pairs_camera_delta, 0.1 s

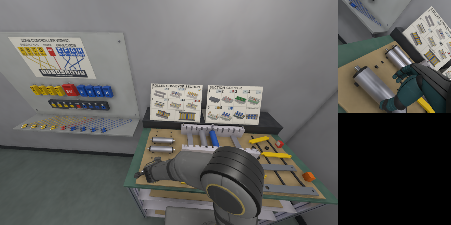R -67 316 637, 0 80 60, 7 -60 80, 55, tips 13 5 105, 18 74 105, 3 73 106. Base. Camera 714, 0 -80 -60

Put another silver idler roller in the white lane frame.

position x=+0 y=+6 z=+4 grip=+1 thumb thumb_x=+0 thumb_y=+0 thumb_z=+0 index index_x=+0 index_y=+0 index_z=+0 middle middle_x=+0 middle_y=+0 middle_z=+0
